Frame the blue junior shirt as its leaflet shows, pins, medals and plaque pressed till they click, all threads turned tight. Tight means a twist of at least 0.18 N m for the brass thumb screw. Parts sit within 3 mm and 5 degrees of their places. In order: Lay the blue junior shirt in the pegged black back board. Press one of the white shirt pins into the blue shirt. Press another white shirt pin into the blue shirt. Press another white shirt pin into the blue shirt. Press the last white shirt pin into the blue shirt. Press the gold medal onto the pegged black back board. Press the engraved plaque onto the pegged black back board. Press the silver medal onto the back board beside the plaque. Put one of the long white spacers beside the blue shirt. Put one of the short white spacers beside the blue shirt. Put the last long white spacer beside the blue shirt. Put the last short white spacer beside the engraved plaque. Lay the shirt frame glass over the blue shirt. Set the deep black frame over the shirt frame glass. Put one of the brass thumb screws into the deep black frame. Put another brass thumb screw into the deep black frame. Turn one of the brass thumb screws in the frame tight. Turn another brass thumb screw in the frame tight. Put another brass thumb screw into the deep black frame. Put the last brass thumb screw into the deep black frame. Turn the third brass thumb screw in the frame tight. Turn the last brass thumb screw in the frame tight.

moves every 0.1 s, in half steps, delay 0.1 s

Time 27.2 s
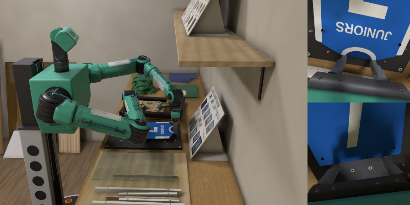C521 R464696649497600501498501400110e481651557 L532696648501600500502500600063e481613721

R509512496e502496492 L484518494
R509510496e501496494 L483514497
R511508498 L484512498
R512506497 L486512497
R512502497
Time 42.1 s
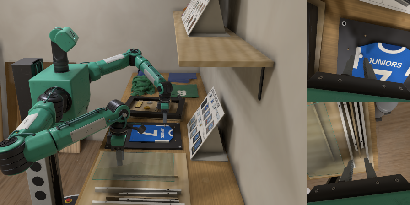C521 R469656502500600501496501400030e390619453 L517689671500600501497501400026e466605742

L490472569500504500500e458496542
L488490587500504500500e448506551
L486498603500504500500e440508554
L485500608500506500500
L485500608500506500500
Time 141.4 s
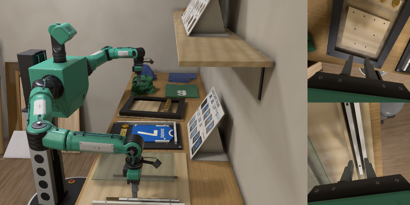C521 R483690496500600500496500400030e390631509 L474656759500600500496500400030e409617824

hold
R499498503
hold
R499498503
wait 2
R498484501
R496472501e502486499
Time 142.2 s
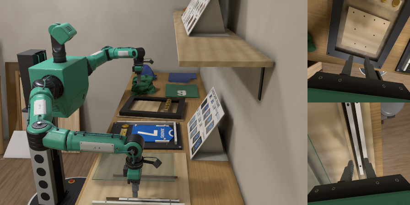C521 R483690497499600500496500400030e390630509 L474656759500600500496500400030e409617824

R484474498
R469484497
R447494492
R428498490
R420502488
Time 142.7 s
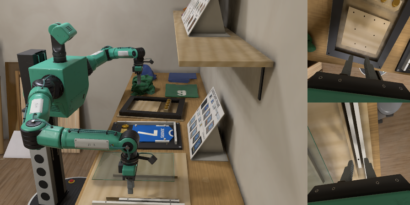C521 R475686495500600500496500400030e379627506 L474656759500600500496500400030e409617824

R421504490
R435510493
R451516494
R469516497
R480512499
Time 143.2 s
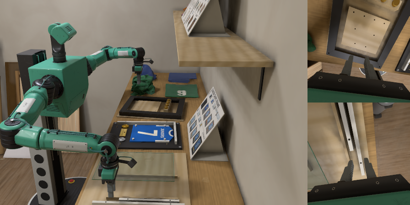C521 R459688493500600500496500400030e366626504 L474656759500600500496500400030e409616824

R490506499
hold
hold
hold
R507508500
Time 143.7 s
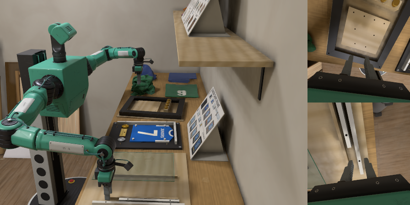C521 R456690493500600500496500400030e364625504 L474656759500600500496500400030e409616824

R514518500
R517524501
R514524500
R512522499
R510520501
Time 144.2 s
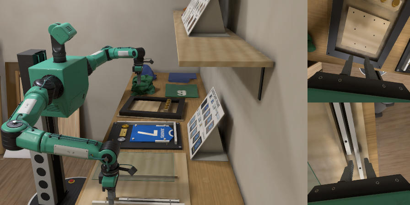C521 R460696492499600500496500400030e369628505 L474656759500600500496500400030e409616824

R506516501
R503512501
R500506500
hold
R498498501
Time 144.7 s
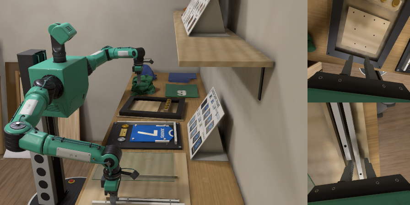C521 R461700492500600500496500400030e370629505 L474656759500600500496500400030e409616824

R499498503500500500470
hold
hold
hold
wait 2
R498480501
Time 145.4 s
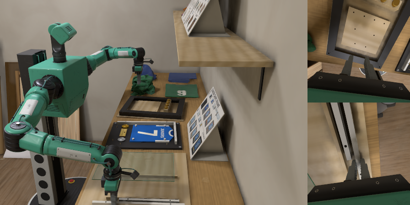C521 R462700492499600500496500400011e370629505 L474656759500600500496500400030e409617824

R498460501
R498440508
R498430518e496480498
R499434532
R499448549
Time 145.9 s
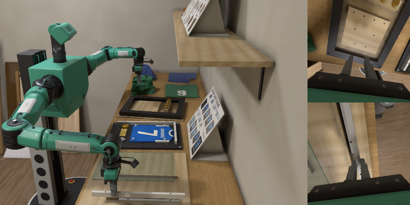C521 R462685496500600500495500400011e369625505 L474656759500600500496500400030e409616824

R499472570
R499488589
R500496601
R498498606
R500500608502498499500
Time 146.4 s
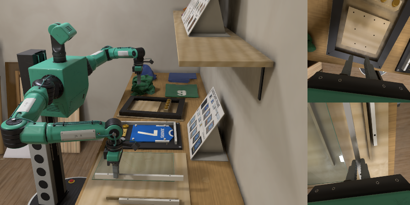C521 R462681520500600499495499400011e369626505 L474656759500600500496500400030e409616824

R500500608e526500502
R498498606e531502503
R500498605
R500500605
R498498606
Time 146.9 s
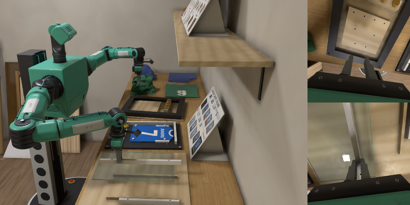C521 R462682549500600500496500400011e379627506 L474656759500600500496500400030e409617824

R498498606
R498500606
R500500605
R500498605e573510526
R498498606500498500500e580508534
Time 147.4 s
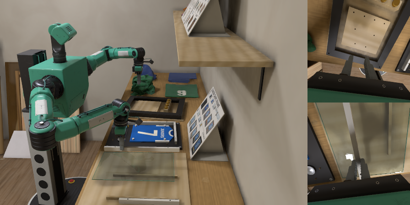C521 R462682578500600500496500400011e396631512 L474656759500600500496500400030e409617824

R498500606
R500500605
R501500603
R498508595
R497518583
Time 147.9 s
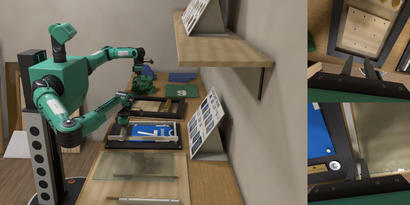C521 R462682604500600499497499400011e414635522 L474657759500600500496500400030e409617824

R498528562
R497536538e525520527
R499530520e513514516
R498518508e506510508
R498508504e502506503
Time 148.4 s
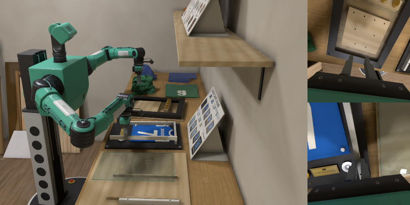C521 R462690617500600500497500400011e425641531 L474657759500600500496500400030e409616824

hold
hold
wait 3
R497500495
hold
hold
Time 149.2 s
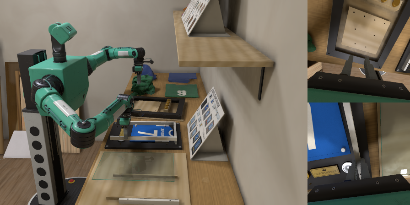C521 R462691617500600500497500400011e425641531 L474657759500600500496500400030e409616824

hold
R501508497
R501516494501498497500
R501518497
R498516501
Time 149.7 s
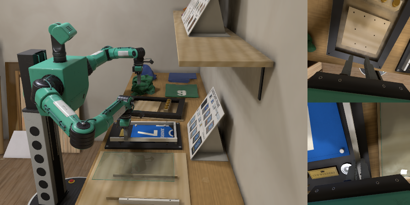C521 R463693616501600500498500400011e424642531 L474657759500600500496500400030e409616824

R498516501
R497518499
R497518499
R499514498
R499506498
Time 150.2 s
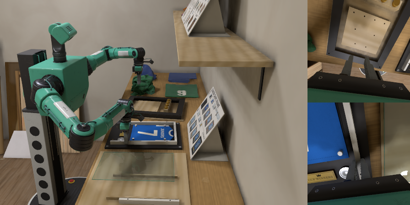C521 R463698617501600500498500400011e424644531 L474656759500600500496500400030e409616824

R499506498
hold
hold
R499502498
R499498498500500500513
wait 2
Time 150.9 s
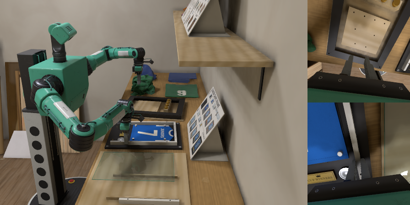C521 R463698616501600500498500400024e424644531 L474657759500600500496500400030e409616824

hold
R497494499
R499480498
R499464496
R501448483
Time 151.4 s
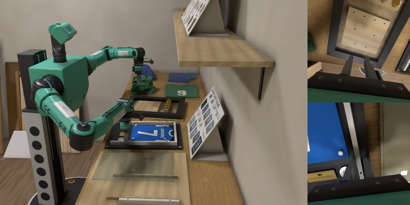C521 R463694616501600500498500400024e424643531 L474657759500600500496500400030e409616824

R501444468500500500506
R506458448e473466470
R510478431
R512490413
R513498400500502500500
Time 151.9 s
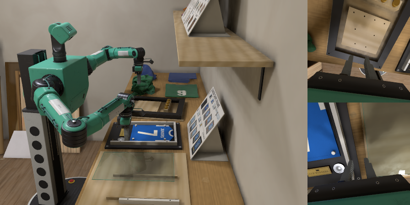C521 R465685601501600500498500400030e415636522 L474657759500600500496500400030e409616824

R514500395
R516500394
R516500394
R516498394500500500500
R517498395e455486479
